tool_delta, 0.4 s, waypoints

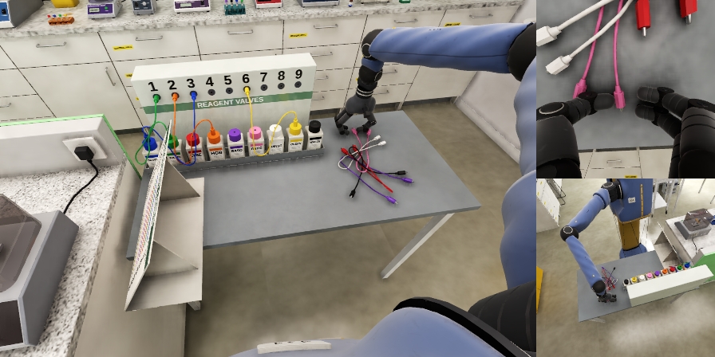R 353 708 847, 1 100 0, -100 1 -2, 30, tips 0 -27 159, 15 25 160, -15 25 160. Base. Camera 1513, 0 77 64, 100 0 0

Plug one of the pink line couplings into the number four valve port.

R500506505500500500499t500500500i500500500m500500500 B500500500
